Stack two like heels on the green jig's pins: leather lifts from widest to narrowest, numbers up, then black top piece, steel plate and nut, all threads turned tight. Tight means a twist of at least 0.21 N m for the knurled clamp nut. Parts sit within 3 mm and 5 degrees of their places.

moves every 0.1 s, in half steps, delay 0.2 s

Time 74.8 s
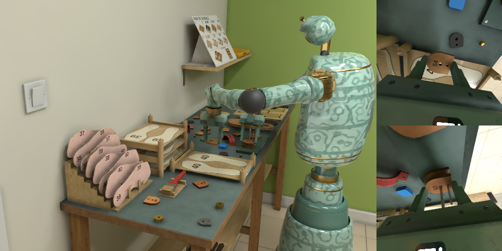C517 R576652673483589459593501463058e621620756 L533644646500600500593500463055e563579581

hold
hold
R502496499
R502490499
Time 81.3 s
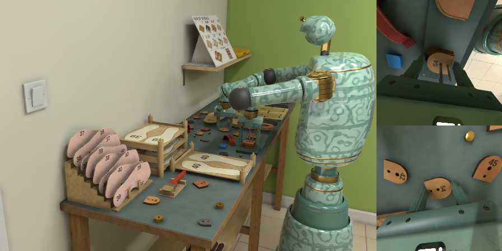C517 R553660743500600500403500523054e617590776 L577653674500600500593500463068e555584607

L500474500
L503456500
R502496499 L503434500
R502488499 L500420497
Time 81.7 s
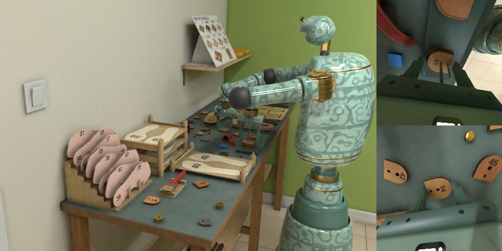C517 R554660743500600500403500523054e617590776 L577651674500600500593500463068e555582607

R502472499 L491420486500496500500
R506456495 L483434470500492500500
R516442481 L469458445500484500500
R529432466502502499500 L454482421500480500500e525498403
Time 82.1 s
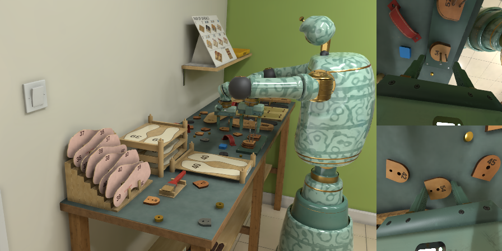C517 R554657743500600500403500523054e617589777 L577636673500600500593500463068e555571605

R545428444500504497500 L442500403500474500500
R557428428500506497500 L438512392499472498500
R566430421499506498500 L436516389497470500500
R568434416499506498500 L433516389498470501497
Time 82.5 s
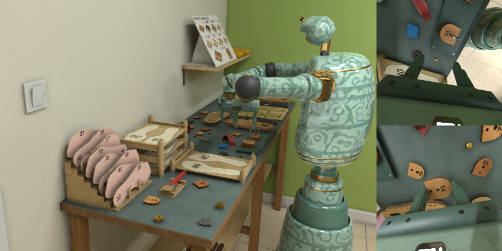C517 R559644737499600500403499525054e617581779 L568631658500600501597500477068e560569586

R567444412499508498500 L433516389498470501500
R564456405500508497500 L432516388500470500500
R558472399500508497500 L433516389500470500500
R551486399499510498500 L433516389498470501500
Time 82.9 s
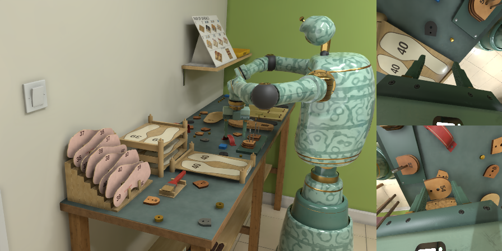C517 R572631720499600500404499530054e615570778 L554634636500600500600500498065e572572566

R543494414499508498500 L433516389498470501500
R533498433499506498500 L433516389498470501500
R519500460 L433516389498470501500
L433516389498470501500
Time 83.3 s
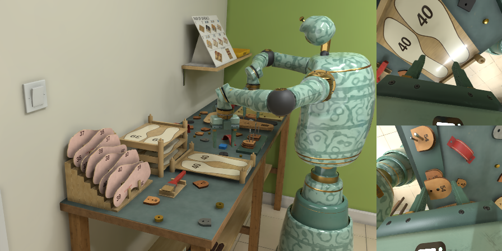C517 R583628700500600501406500535054e609563767 L541638613501600501598499519065e583574555

L434516394498472501500
L438514398498472501500
L448512416498476501500
L460510437498482501500
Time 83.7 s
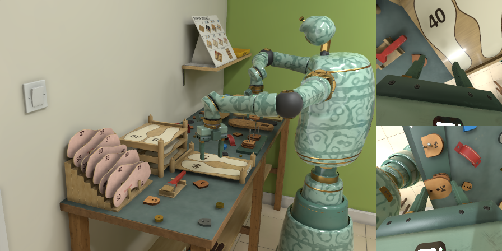C517 R585628695500600500407500537054e607563764 L527641590501600501592499539065e588574552

L478504464
hold
hold
L500500503
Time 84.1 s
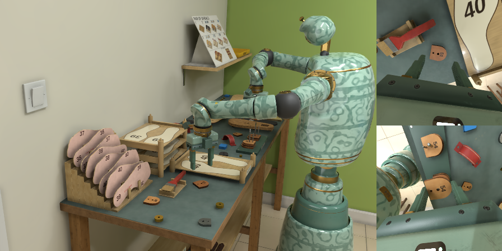C517 R585628695500600500407500537054e607563764 L519643576501600501586499551065e586575553

R501500502
R504502507500500503500
R507506515498500504500
R512510524496500508500
